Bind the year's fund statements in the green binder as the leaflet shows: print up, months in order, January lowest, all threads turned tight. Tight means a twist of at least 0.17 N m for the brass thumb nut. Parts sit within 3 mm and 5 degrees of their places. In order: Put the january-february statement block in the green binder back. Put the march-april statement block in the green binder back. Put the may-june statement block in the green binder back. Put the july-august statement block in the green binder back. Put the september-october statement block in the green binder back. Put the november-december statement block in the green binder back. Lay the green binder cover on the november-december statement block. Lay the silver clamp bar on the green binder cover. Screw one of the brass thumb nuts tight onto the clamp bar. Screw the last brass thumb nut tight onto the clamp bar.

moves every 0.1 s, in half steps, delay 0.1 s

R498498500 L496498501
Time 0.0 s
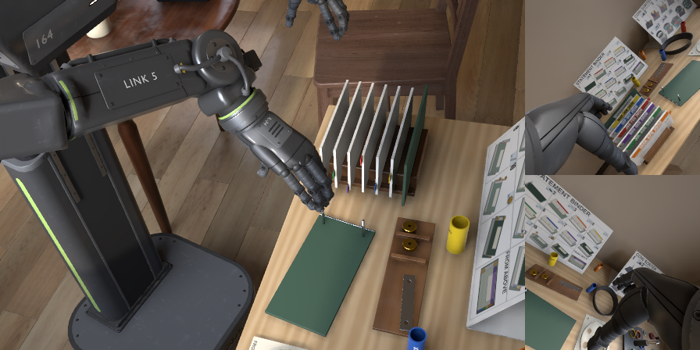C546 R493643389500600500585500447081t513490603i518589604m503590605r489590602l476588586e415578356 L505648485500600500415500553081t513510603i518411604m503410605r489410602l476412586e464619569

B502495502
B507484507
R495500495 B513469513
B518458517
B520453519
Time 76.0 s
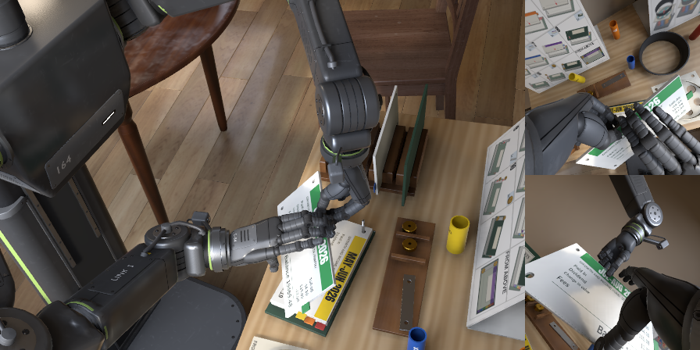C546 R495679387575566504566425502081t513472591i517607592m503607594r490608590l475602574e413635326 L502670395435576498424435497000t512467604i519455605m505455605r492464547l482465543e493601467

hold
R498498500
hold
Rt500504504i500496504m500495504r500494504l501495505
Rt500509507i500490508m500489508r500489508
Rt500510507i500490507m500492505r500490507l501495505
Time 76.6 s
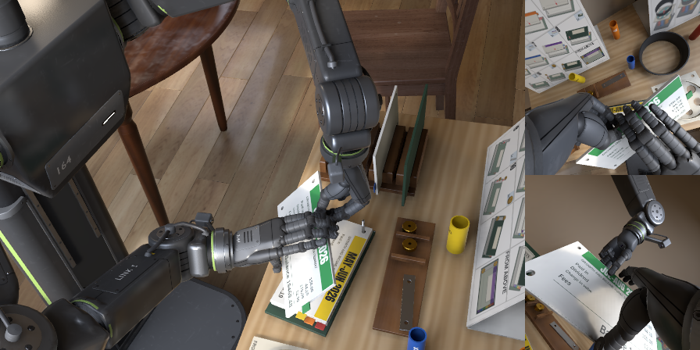C546 R495680387575566504566425502081t513472592i517606593m503606595r490606591l476601575e414635326 L502669395435576498424435497000t512467604i519455605m505455605r492464547l482465543e493602467

Rt500506504m500495503r500495503l500496503
Rt500497498i500498501m500501499r500496503l500496503
Rt500499498i500497501m500500499r500497502
Rt500502500i500496501
Rt500507503i500493503m500496502r500497501l500498502
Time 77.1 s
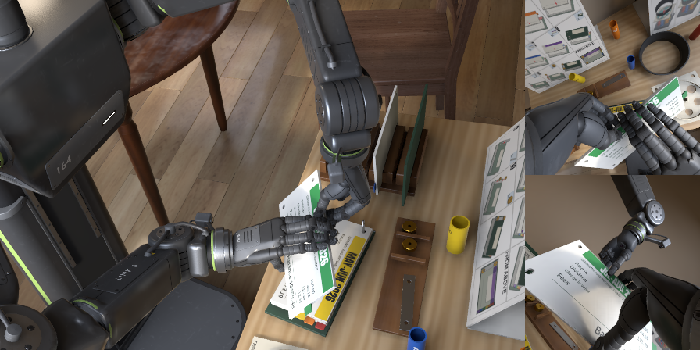C546 R495680387575566504566425502081t513477596i517598599m503599600r490596599l476593582e414635326 L502670395435576498424435497000t512467604i519455605m504456604r492464547l482465543e493602467

Rr500496502l500497502
Ri500493503m500497502r500497501l500497502
Rt499505502i500491504m500497502r500497501l500497502
Rr500496501
Lt502476489i497515493m500511494
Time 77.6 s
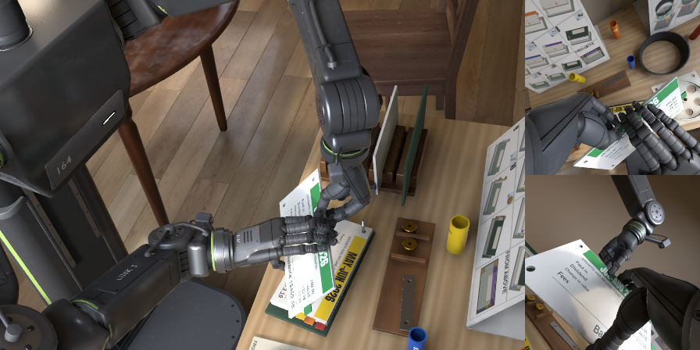C546 R495680387575566504566425502081t514482599i517597599m503595602r490595600l476589585e414635326 L502670395435576498424435497000t512467604i519455605m504456604r492464547l482465543e493602467

Rr500497501 Lt500492497i499505498m500504498
Lt500501500i500499500m501500500
Lm501499500
Lt500501500i500498500m500498500
Rt497503501 Lt500502500i499498500m500498500
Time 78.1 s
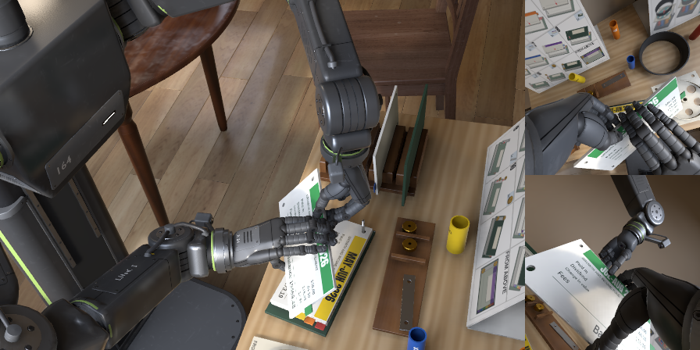C546 R495680387575566504566425502081t514482599i517597600m503595602r489594600l476588586e414635326 L502669395435576498424435497003t512469604i520453606m505454605r492464547l482465543e493602467

Lt500504500i500495500m500495500r500501501l500500501
Li500495499m500495500l501502502
Li500497500m501495500r500502505l500501503
Li500499500m501498500r500501503
R498500502500502502500 L500496502m501500500r500502503l500500505
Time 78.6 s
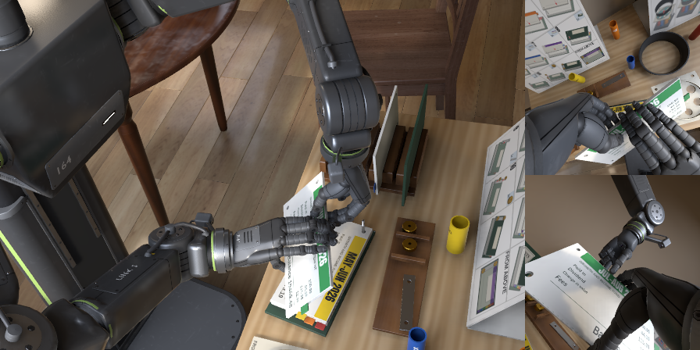C546 R495680387575566504566425502081t512481599i517596600m503594602r489594600l476588586e414635326 L502669395435576498424435497013t512473604i519448605m505448605r492465549l482467545e493602467

R501502506501504506500 L514480502m500501500r500501504e497494494
R502506512504508514500 L532464510r500500504e491480495
R504512518505512522500 L547462536499504492500e492470519
R505518524506514528500t500503501m500499500r500496501 L557470569498508484500e497468555
R507520525506516531500 L556488602497512474500r500500501e504474590
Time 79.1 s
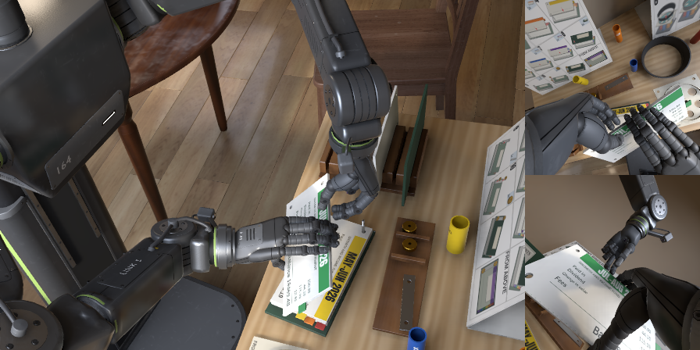C546 R496681388571571503571429498081t512481599i517596600m503594602r489594600l476588586e416634327 L507665396436576498424436498013t512473604i519447605m505447605r492466555l482467549e492599468

R508520529507518535500 L552504620496516470500e506488612
R508520529507518535500 L547514629496516468500e502494623
R508520527507518537500 L545518629494518469500e498504625
R507522525507518535500 L545520629496518468500e495526632
R505522526507520535500 L543520628496518468500e491542632
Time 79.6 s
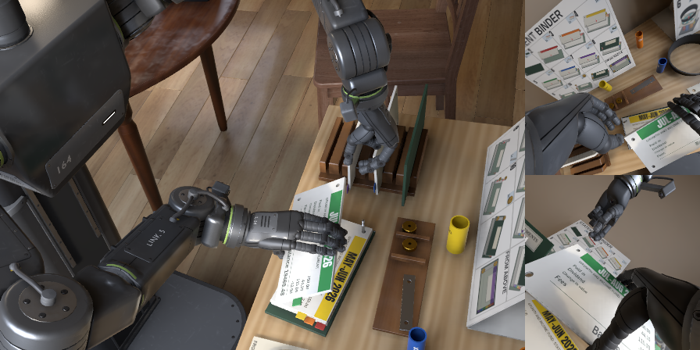C546 R497686394552585499584448486081t513481599i517596600m503594602r489594600l476588586e424632334 L518666419452588501413452508013t512473604i519447605m505448605r492466555l482467550e493595490

R507522525507520535500 L543520628496518468500e483556635
R507520525507520535500t497503501r501497501 L543520628496516466500e473564635
R507522525507518535500 L543522630496516466500e463576632
R505522526507518535500e536486544 L543522630496516466500e452578625
R507524523507518535500e539478549 L543522630496516468500e441580619
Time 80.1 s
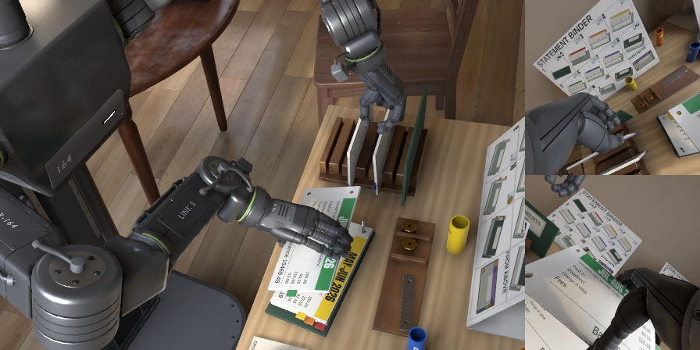C546 R499692399529596498592472472081t513481598i517596600m503594602r490594600l476588586e432631342 L529671446473596502406474520013t512473604i519447605m505448605r492466555l482467550e488606518

R507526523507518535500e537482550 L543522628496516468500
R507540521506518533500 L540536620496516470500
R505554520506516529500t500503501 L536552606496514472500
R502562514505510520500 L524564574
R501558508 L511568539501504490500
